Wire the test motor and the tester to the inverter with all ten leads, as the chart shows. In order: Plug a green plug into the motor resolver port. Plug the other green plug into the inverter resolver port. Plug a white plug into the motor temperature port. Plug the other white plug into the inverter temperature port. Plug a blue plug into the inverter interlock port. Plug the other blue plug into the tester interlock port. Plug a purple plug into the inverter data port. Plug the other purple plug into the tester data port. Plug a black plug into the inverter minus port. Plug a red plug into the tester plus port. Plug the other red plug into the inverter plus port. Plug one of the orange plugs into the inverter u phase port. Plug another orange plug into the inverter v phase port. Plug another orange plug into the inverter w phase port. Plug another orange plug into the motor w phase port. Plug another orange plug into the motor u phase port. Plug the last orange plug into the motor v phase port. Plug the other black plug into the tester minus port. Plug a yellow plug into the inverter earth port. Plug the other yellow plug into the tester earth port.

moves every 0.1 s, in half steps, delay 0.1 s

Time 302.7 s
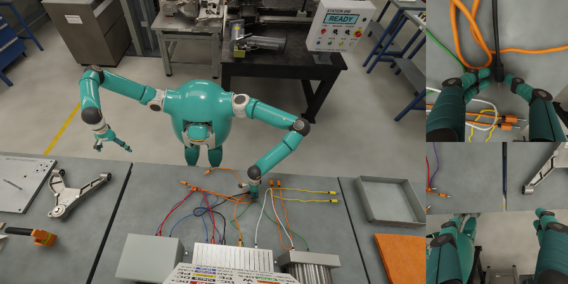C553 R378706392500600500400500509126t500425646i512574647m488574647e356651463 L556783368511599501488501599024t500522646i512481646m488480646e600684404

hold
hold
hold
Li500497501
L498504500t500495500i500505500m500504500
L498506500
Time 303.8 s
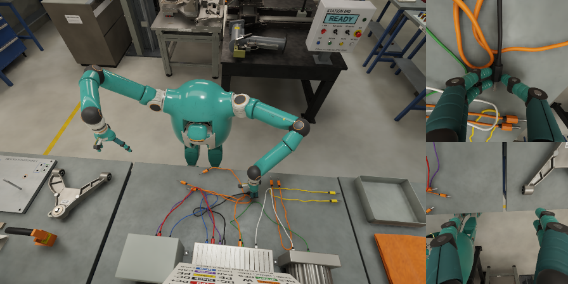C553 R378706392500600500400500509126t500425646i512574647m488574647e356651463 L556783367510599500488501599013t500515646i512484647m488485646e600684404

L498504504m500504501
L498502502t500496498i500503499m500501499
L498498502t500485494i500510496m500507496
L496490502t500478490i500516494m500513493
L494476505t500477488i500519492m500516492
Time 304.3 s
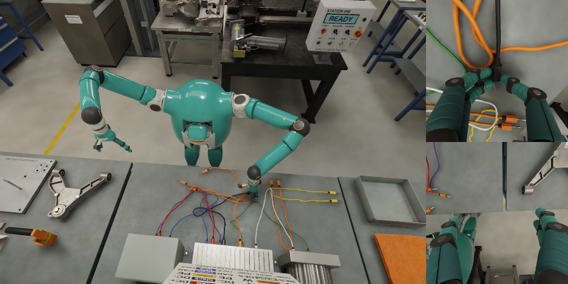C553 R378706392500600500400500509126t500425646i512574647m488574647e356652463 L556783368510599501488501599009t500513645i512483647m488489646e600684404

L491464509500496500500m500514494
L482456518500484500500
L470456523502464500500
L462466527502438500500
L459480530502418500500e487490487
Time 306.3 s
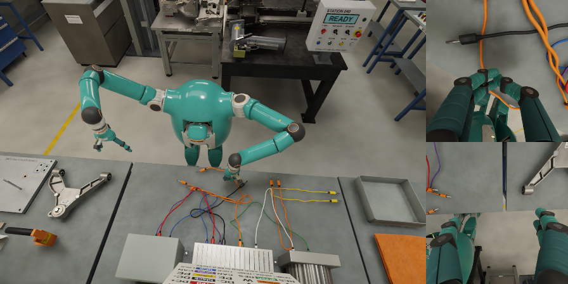C553 R378706392500600500400500509126t500425646i512574647m488574647e356651463 L523772384495599509412500452000t500501644i512496645m488496646e591681395

L529500491500552500500t500518502i500485502m500485501
L531500491500568500500t500521502i500483502m500482501
L531500491500576500500m500486502
L531500491500578500500t500507501e507494507
L531500491500580500500i500498500e509492509
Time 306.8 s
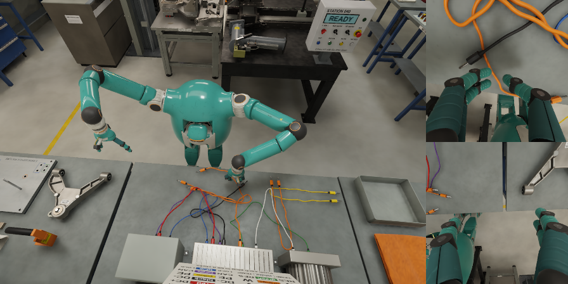C553 R378706392500600500400500509126t500425646i512574647m488574647e356651463 L531772382500599510400500500022t500520645i512481646m488481646e593681398

L531500491500580500500e509494509
L531500491500578500500e511496511
L531502491500578502500e511496513
L529500491500566502500
L526500494500548500500
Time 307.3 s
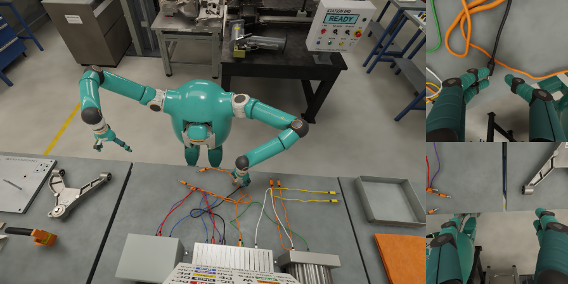C553 R378706392500600500400500509126t500425646i512574647m488574647e356652463 L539772380507599508426500568026t500522645i512479647m488479647e596679401

L518500496500528500500
L510500497500512500500
L504500500500504500500
hold
hold
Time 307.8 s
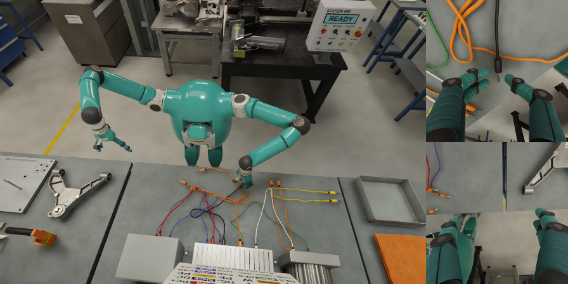C553 R378706392500600500400500509126t500425646i512574647m488574647e356652463 L544772379508599506445499584026t500522645i512479647m488479647e598679403

hold
hold
L494514497500492498500m500501500
L488530495498486498500
L488540495498486500500
L492540497500488500500
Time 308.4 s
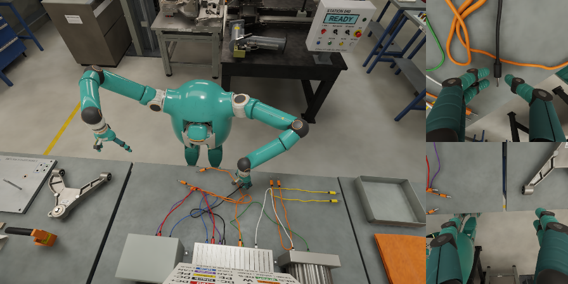C553 R378706392500600500400500509126t500425646i512574647m488574647e356652463 L542776378509599506440501580025t500522645i512479647m488480646e597681401

L496534498
L498524498
L498512500
hold
hold
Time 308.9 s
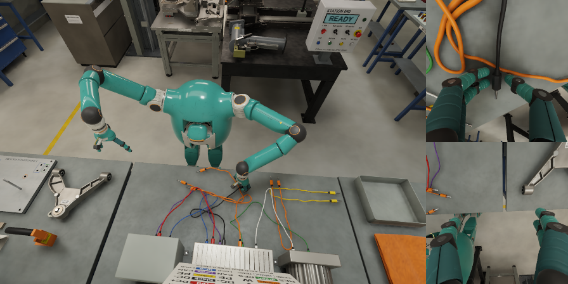C553 R378706392500600500400500509126t500425646i512574647m488574647e356652463 L541783378509599506437500578025t500522645i512479646m488480646e594685398

L500504500
L500506500
hold
Li500500501
hold
L500504500
Lt500496500i500503501m500504500
L500506500t500495500i500504501m500505500
L500508502t500495500m500505500
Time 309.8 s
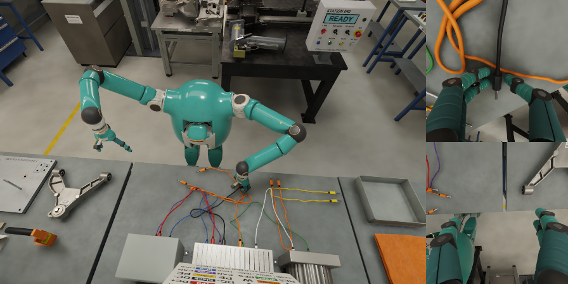C553 R378706392500600500400500509126t500425646i512574647m488574647e356652463 L541783377509599506437501577022t500520645i512481646m488482647e594685398

L498510502t500495500i500504500m500505500
Lt500495500i500504500m500505500
Lt500501500m500500499
Lt500501500i500504501
L500506502
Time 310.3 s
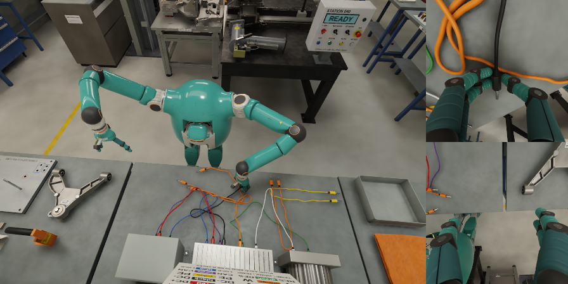C553 R378706392500600500400500509126t500425646i512574647m488574647e356652463 L541783377509599506437501578014t500516645i512484646m488485647e594686398

L500502502i500503501
L500500504t500495499i500501500m500502500
L500494504t500487494i500508496m500509497
L498482504t500479490i500514493m500515494
L497470506500498500500t500485493i500512495m500513495
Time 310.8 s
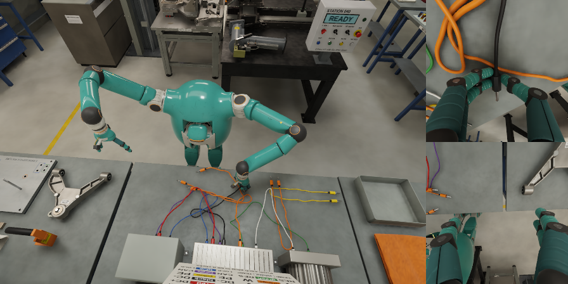C553 R378706392500600500400500509126t500425646i512574647m488574647e356652463 L541782378509599506437501577010t500513644i512487646m488486646e595685398

L487460511500486500500i500510496m500511496e499474506
L477458514500468500500
L469466515502444500500
L463482515502422500500
L459490512500412500500
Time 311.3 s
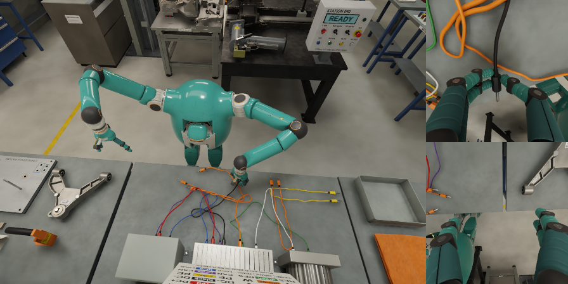C553 R378706392500600500400500509126t500425646i512574647m488574647e356651463 L536773381506599509416500554010t500513644i512487645m488486646e594680399

L457496512500410500500t500485493i500511496m500512496e482498484
L457500512500410500500t500483492i500513495m500514495
L457502510502412498500t500481491i500514495m500516494
L456506506502412500500t500482491m500515494
L456510504500410500500t500486494i500510496m500511496
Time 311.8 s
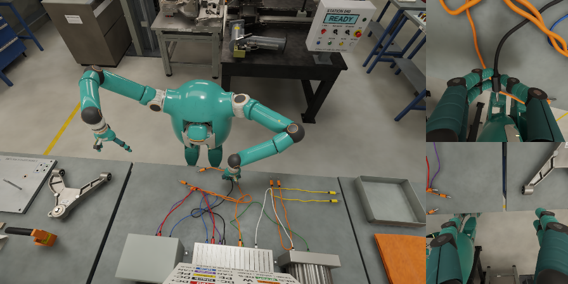C553 R378706392500600500400500509126t500425646i512574647m488574647e356652463 L524772384498599511403501474009t500513644i512487646m488486646e590681395

L458512502500410500500e478508482
L458514500500410500500e474508480
L458520498500414498500m500512496
L455524496500424500500
L461526495500454500500
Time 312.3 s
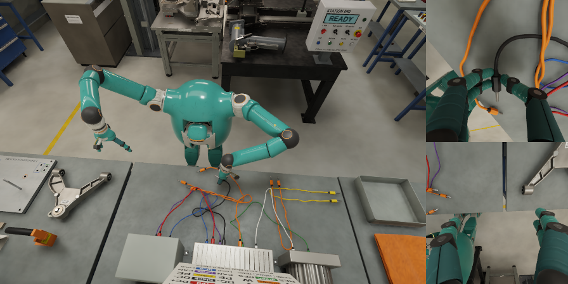C553 R378706392500600500400500509126t500425646i512574647m488574647e356651463 L511776384491599506453501412010t500513644i512487646m488486646e584684389

L470524497500484500500
L478522496
L484518495
L490510497
hold
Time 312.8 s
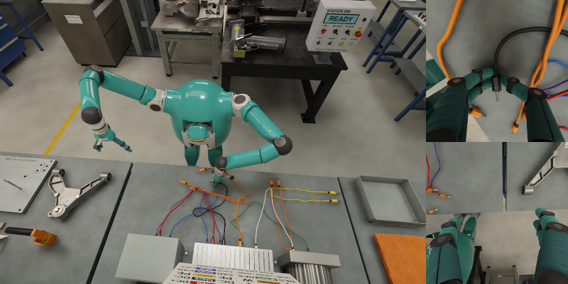C553 R378706392500600500400500509126t500425646i512574647m488574647e356651463 L505782383490599504465501406010t500513644i512487646m488486646e577690384

L500500500
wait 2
Lt500491496i500506497m500507497
Lt500501499i500498499m500499499
Lt500509501i500492501m500493500
Lt500510501i500492501m500493500
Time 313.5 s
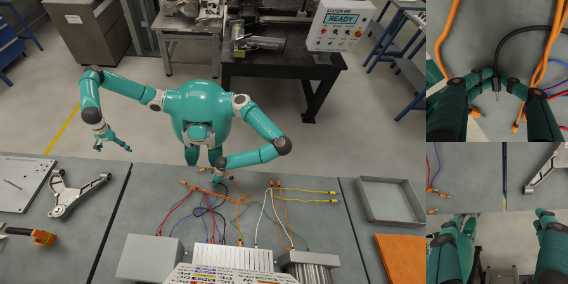C553 R378706392500600500400500509126t500425646i512574647m488574647e356651463 L504782383490599504465501406011t500514644i512486645m488485646e576691384

Li500493501m500494501
Lt500503501i500497501m500498501
Li500499500
hold
hold
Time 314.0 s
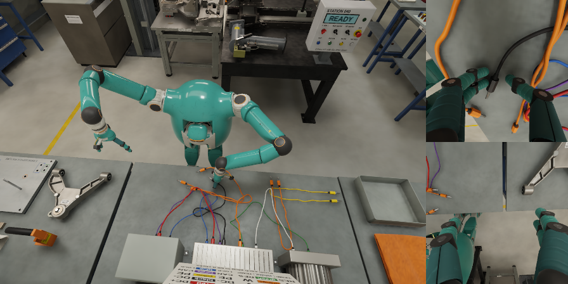C553 R378706392500600500400500509126t500425646i512574647m488574647e356651463 L504782383490599504465501406028t500523646i512478647m488478647e576691384

L500498500
L500480500
L500462500
L500454500e505466508
L502460500e503468506
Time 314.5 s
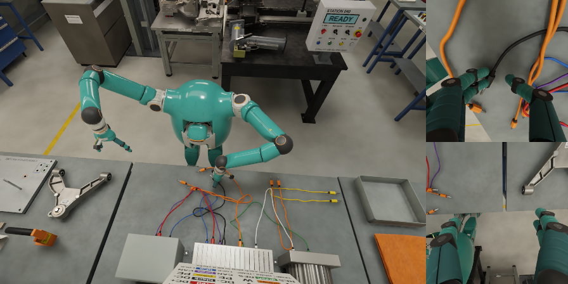C553 R378706392500600500400500509126t500425646i512574647m488574647e356651463 L504778382490599504465500406028t500523646i512478646m488478647e577688385

L500476500
hold
L500498500
hold
L498498502500498500500t500498499m500502499
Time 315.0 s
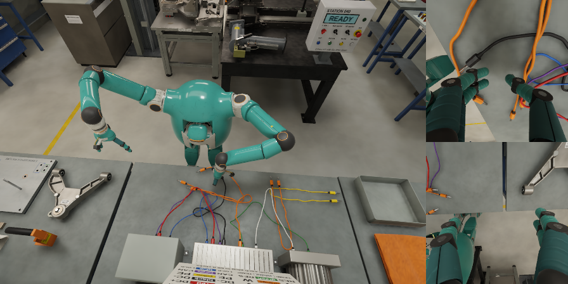C553 R378706392500600500400500509126t500425646i512574647m488574647e356652463 L505772383490599504465501406028t500523646i512478646m488478647e578684385

L487490511500492500500i500501500
L472480525500482500500t500499500m500501500
L448468549500460498500
L432464570500438498500
L429492581500434498500
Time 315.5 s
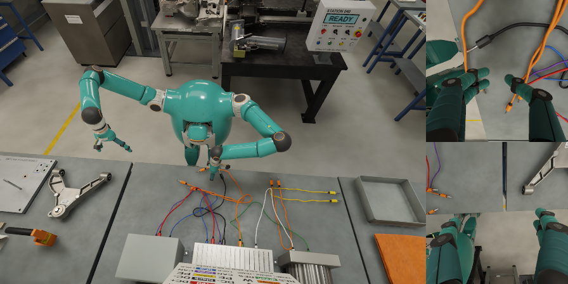C553 R378706392500600500400500509126t500425646i512574647m488574647e356652463 L496767390490599502487500401025t500522646i512479646m488479647e573682383

L441526580500442500500
L463538558500466500500
L483534532500486500500e461528489
L493520513e484512495
L498508504
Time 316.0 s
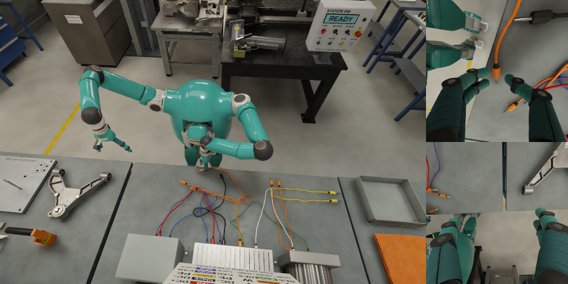C553 R378706392500600500400500509126t500425646i512574647m488574647e356651463 L485773405490600498521500402025t500522646i512479646m488479647e553688376

hold
L500500500
hold
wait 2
L496510498505496486500
L492522497507490471500
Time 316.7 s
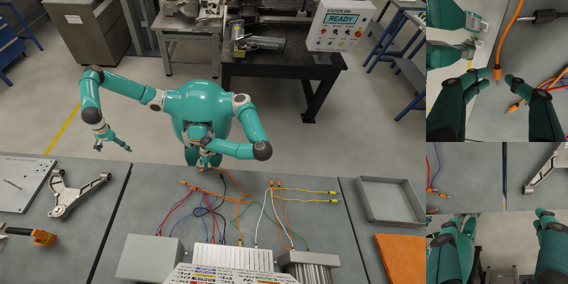C553 R378706392500600500400500509126t500425646i512574647m488574647e356651463 L485774406491600498522500402025t500522646i512479646m488479647e553689376

L490528495508490473500
L494530497504492482500
L500528498
L500522500
L500512500500500500500
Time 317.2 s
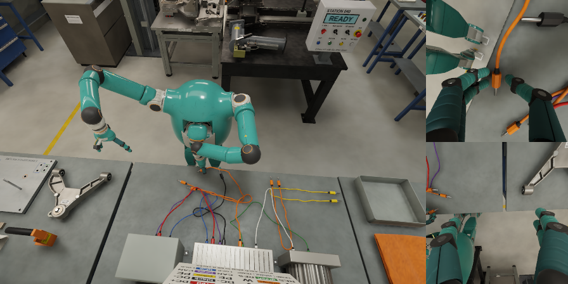C553 R378706392500600500400500509126t500425646i512574647m488574647e356651463 L484781405509600503528500404025t500522646i512479646m488479647e540693374

hold
hold
hold
L500500500t500495500i500504500m500505500
L500502500t500494500
L500504500t500494500i500504500m500506500
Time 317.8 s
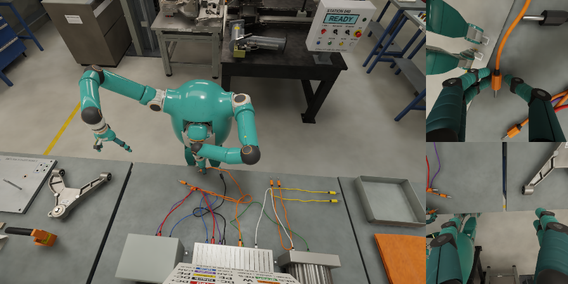C553 R378706392500600500400500509126t500425646i512574647m488574647e356651463 L484782405509600503528500404021t500519646i512481646m488482647e540694374

Lt500494500i500504500m500506500
Lt500494500i500504501m500506500
Lt500500499i500505500m500501499
L500498500t500494497i500503498m500506497
L500494500t500485493i500509496m500512495
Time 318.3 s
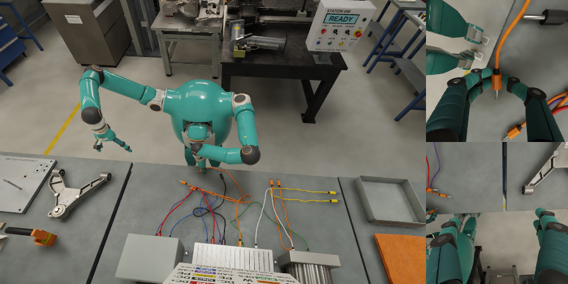C553 R378706392500600500400500509126t500425646i512574647m488574647e356651463 L484783405509600503528500404013t500516646i512485647m488485647e540694374

L500492500t500477489i500514494m500518493
L500488500t500476488i500516493m500519492
L500478498i500516493
L500462496e504466502
L499434494500496500500
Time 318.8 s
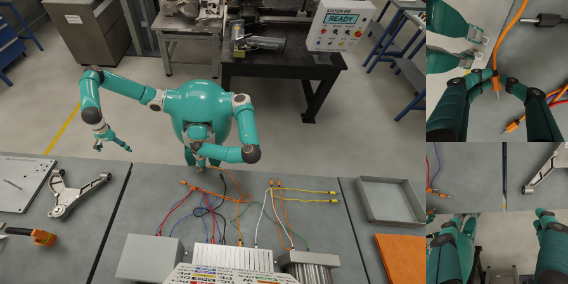C553 R378706392500600500400500509126t500425646i512574647m488574647e356651463 L484778405509600503528500404009t500512645i512486646m488486647e541692374

L499406492500486502500
L499384488498468504500
L503370484497450506500
L515370470495442509500e565414534
L532386455495440509500
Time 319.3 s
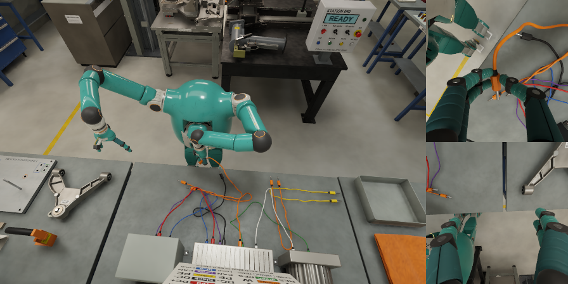C553 R378706392500600500400500509126t500425646i512574647m488574647e356652463 L484749401503600502554500416008t500511645i512486646m488486647e549674378

L558434433493440507500
L580482412493440507500
L592524403492442505500
L590544408490442505500
L581546416490448503500
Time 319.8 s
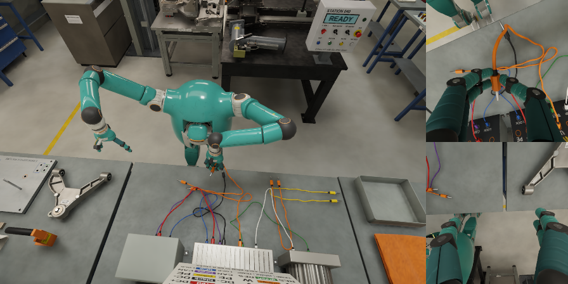C553 R378706392500600500400500509126t500425646i512574647m488574647e355652463 L503741380497600495590501457008t500511645i512486646m488486647e575667389

L572540427492460501500
L553530445496476500500e528512518
L533520467498490500500
L515508485
hold
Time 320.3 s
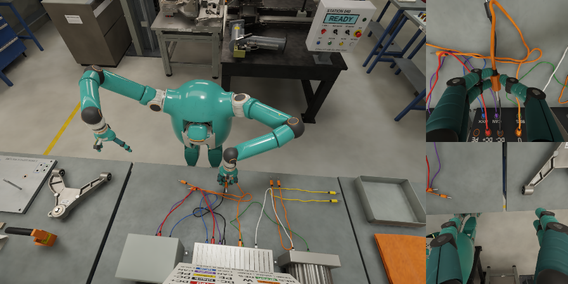C553 R378706392500600500400500509126t500425646i512574647m488574647e356652463 L518749365497599490598501482008t500511645i512486646m488486647e587672395

L500500500
hold
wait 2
B502503500
B506509500
B511517500
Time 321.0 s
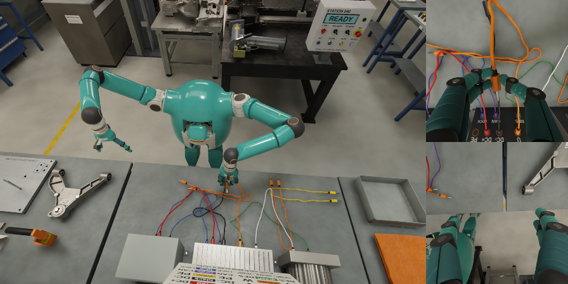C553 R378706392500600500400500509126t500425646i512574647m488574647e356652463 L518749365498599490598500482008t500511645i512486646m488487647e588673395

L504504496500500500500 B515524500
B518529500
L504500498 B521531500
B522533499
B521532499
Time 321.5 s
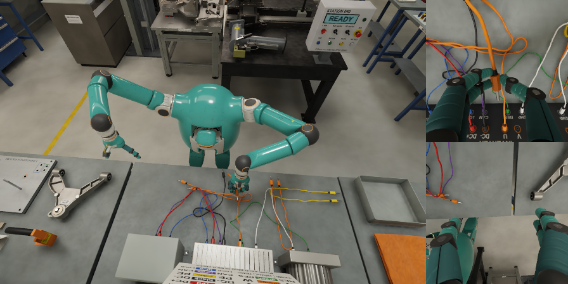C553 R392706381500600500400500509126t500425646i512574647m488574647e368652453 L532749354498599490598500482008t500511645i512486646m488487646e600673385

B520531500
B518527500
B514522500
B510516500
B505509500
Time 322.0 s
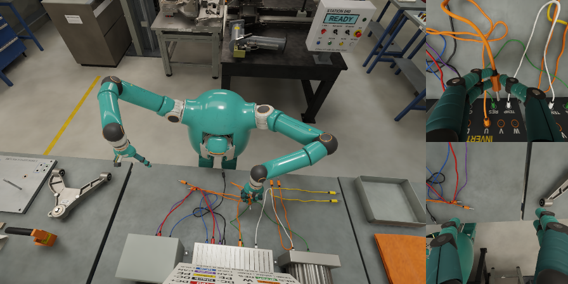C553 R406706370500600500400500509126t500425646i512574647m488574647e383651442 L546749342497599490598501482008t500511645i512485646m488488646e614673373

hold
hold
hold
hold
hold
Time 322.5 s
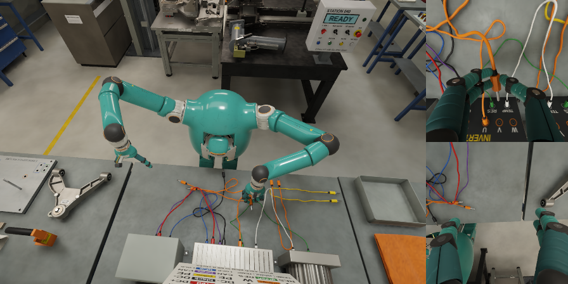C553 R407706370500600500400500509126t500425646i512574647m488574647e385651441 L547749342498599490598500482007t500511645i512485646m488488646e616673372

hold
hold
hold
hold
L499504486
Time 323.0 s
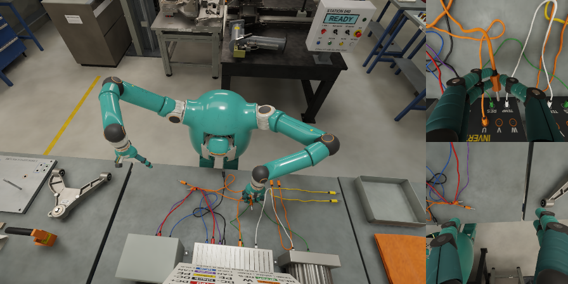C553 R407706370500600500400500509126t500425646i512574647m488574647e385652440 L547749342498599490598500482007t500511645i512485646m488488646e616673372

L497508468
L495516446
L491520425
L489524405
L488524393
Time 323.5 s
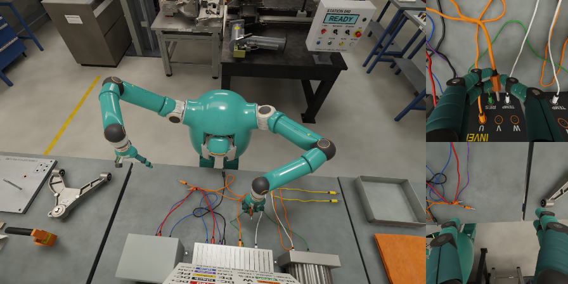C553 R407706370500600500400500509126t500425646i512574647m488574647e385652440 L546753328498599490598500482007t500511645i512485646m488488646e612676368

L491518400498498500500
L492512416e455514474
L495504440
L495500464
L499500484
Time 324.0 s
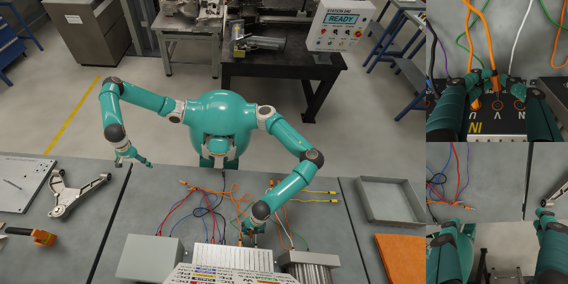C553 R407706370500600500400500509126t500425646i512574647m488574647e385651440 L544757306498599490598500482007t500511645i512485646m488488646e600682360

L499500494
hold
hold
hold
hold
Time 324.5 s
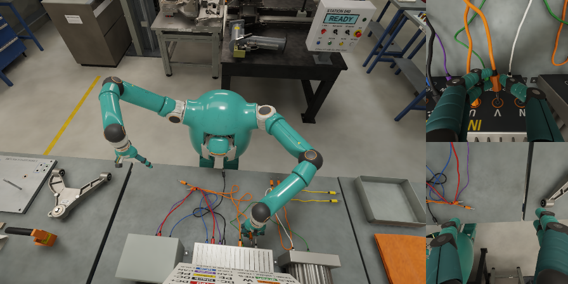C553 R407706370500600500400500509126t500425646i512574647m488574647e385651440 L543757305498599490598500482007t500511645i512485646m488488646e599682359

hold
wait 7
L501500494504506500500
L501502488510512499500
L501502488512512499500
L501502488510512499500
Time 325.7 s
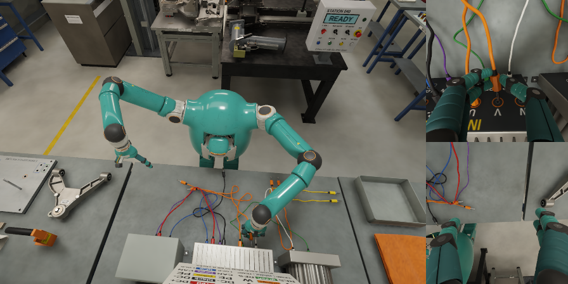C553 R407706370500600500400500509126t500425646i512574647m488574647e385651440 L544757304498600493598501478007t500511645i512485646m488489646e597683358

L501500492506508499500
L499500494
L499500494
L499500492
L499500486
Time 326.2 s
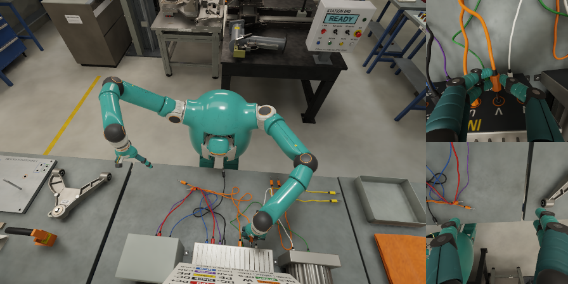C553 R407706370500600500400500509126t500425646i512574647m488574647e385651440 L544757301498600498596501473007t500511645i512485646m488489646e594685357

L499500484
L499500490
L500500496
hold
hold
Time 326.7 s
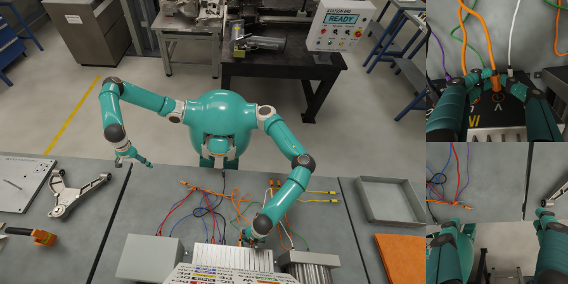C553 R407706370500600500400500509126t500425646i512574647m488574647e385651440 L543757299498600498596501473008t500511645i512485646m488488646e592686356

L499500492t500473484i500522490m500523489
L499500484t500471482i500523489m500524488
L498500478m500525488
L498500474
L497500468
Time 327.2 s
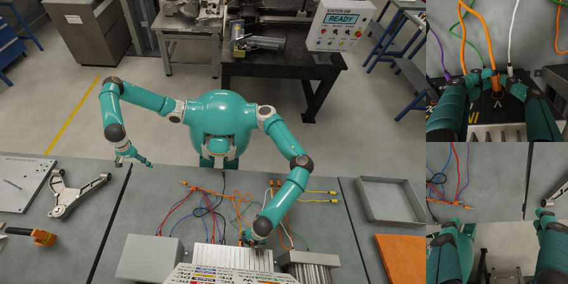C553 R407706370500600500400500509126t500425646i512574647m488574647e385651440 L543757297498600499596501473008t500511644i512485646m488487647e590686355

L497500462
L497500472
hold
hold
hold
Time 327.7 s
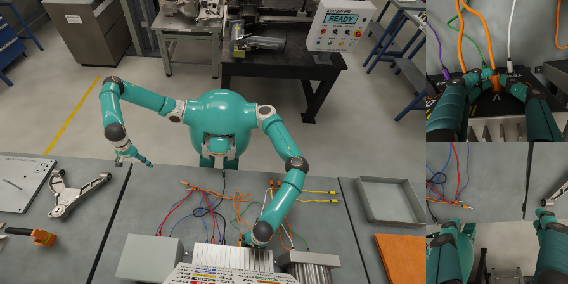C553 R407706370500600500400500509126t500425646i512574647m488574647e385651440 L543757294498600500596501473008t500511644i512485646m488486647e585688354

R482512496 L499500490498500500500t500475485i500521490m500524489
R462524497 L500500498500500500500t500488493i500511495m500512494
R432540502 L500500498t500504500i500499500m500499499
R410550506 L500498500t500510501i500494500m500494499
R400556509 L501486510t500511502i500494501m500493500
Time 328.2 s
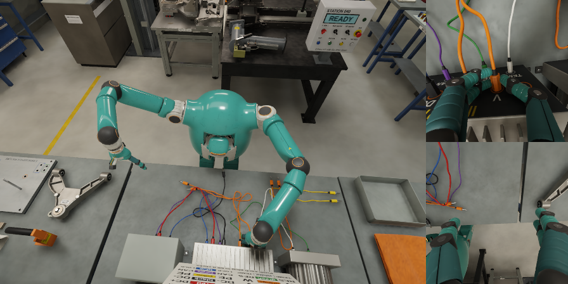C553 R396712371500600500400500510126t500425646i512574647m488574647e380658442 L543757294498600500596501472012t500514644i512484646m488484646e586688354

R406554509 L504474526i500495500m500494500
R430544506e472584505 L515464553t500503500i500498500m500498500
R454528506e490538505 L527462580500504500500
R478510504e496514504 L545474598500528500500t500499500i500501500m500501500
Re498508500 L556496607500556500500
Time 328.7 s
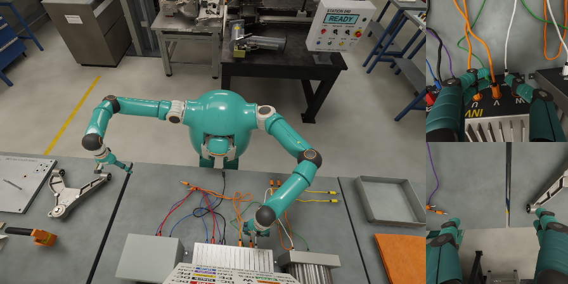C553 R377724372501600500400501510126t500425646i512574647m488574647e370682444 L547749307499600498595501469026t500522645i512479646m488479646e598681358

L555508599500582502500
L550516588500600502500
R500500500 L548518582498608502500
R500500500500498500500 L548516580498608504500e564498558
Re500496502 L550516580500606504500e558496561
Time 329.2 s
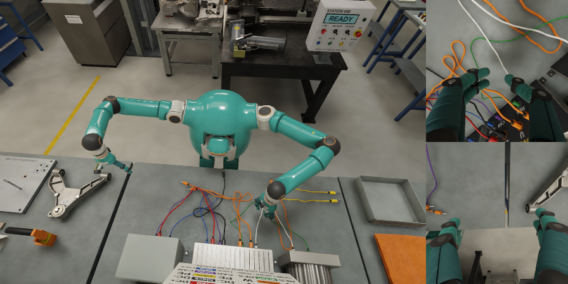C553 R377724372500600500400500509126t500425646i512574647m488574647e370683444 L561752332496600498540500408025t500522646i512480646m488479646e621679374

L549518580500608504500e552500562
L549516578500608504500e548500564
L547520578502608504500e542498562
R500498500 L545520576502608504500
L545526578502608504500
